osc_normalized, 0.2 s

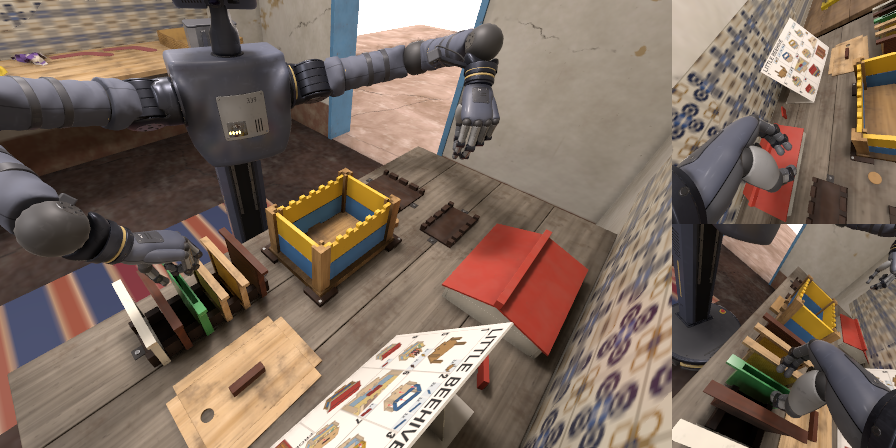R 462 -261 151, 0 0 -100, -26 97 0, 28, tips 15 25 124, 24 68 125, 7 69 125, -10 41 66, -21 39 60. L 521 380 298, 0 0 -100, -82 57 0, 21, tips 15 -29 124, 23 -65 125, 7 -65 125, -10 -40 66, -21 -39 59. Base. Camera 932 -188 635, -63 38 -67, 49 87 4

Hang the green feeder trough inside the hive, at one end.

[0.004, -0.001, -0.088, 0.000, 0.000, 0.000, 0.43, 0.000, 0.000, 0.000, 0.000, 0.000, 0.000, 0.000, 0.000, 0.000, 0.000, 0.000, 0.000, 0.000, 0.000, 0.000, 0.000, 0.000, 0.000, 0.000, 0.000, 0.000, 0.56, 0.000, 0.000, 0.000, 0.000, 0.000, 0.000, 0.000, 0.000, 0.000, 0.000, 0.000, 0.000, 0.000, 0.000, 0.000, 0.000, 0.000, 0.000]
